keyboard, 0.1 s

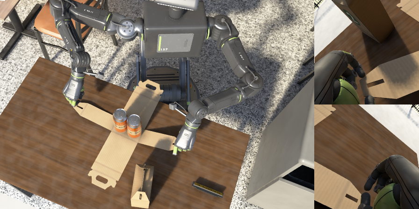R -290 1421 700, 0 100 0, -42 0 -91, 0, tips 17 34 106, 19 53 107, 6 43 74, -10 40 66, -21 39 59. L 172 1420 490, 0 100 0, 42 0 91, 22, tips 16 -21 106, 17 -72 107, 6 -44 63, -10 -42 56, -22 -42 51. Base. Camera 1511, 5 90 44, 100 -5 0

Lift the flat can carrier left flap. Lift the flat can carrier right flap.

R> z21 thumb -1 -9 1 index -1 12 0 ring 0 1 1 little 0 0 2 L> x2 thumb 0 1 0 index 0 -2 1
